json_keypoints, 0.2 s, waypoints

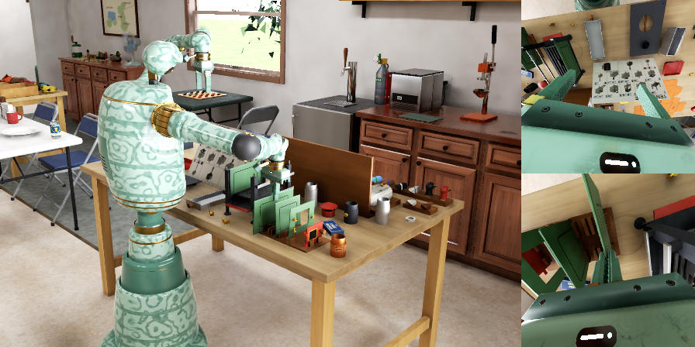R 427 -298 137, -3 4 -100, -34 94 4, 4. L 309 170 499, 0 0 -100, 0 100 0, 110. Base. Camera -436 -2069 872, 39 87 -31, 91 -41 0
{"right": {"points": [429.9, -302.5, 256.8, 430.8, -309.0, 136.4, 422.9, -286.8, 137.5]}, "left": {"points": [309.3, 170.0, 619.0, 309.2, 235.0, 499.0, 309.2, 105.0, 499.0]}, "base": [0.0, 0.0, 0.000]}

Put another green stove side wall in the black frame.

{"right": {"points": [429.8, -303.2, 258.4, 430.2, -308.2, 138.1, 423.5, -289.4, 138.9]}, "left": {"points": [309.0, 169.9, 619.1, 309.0, 234.9, 499.1, 309.0, 104.9, 499.0]}, "base": [0.2, 0.0, -0.001]}
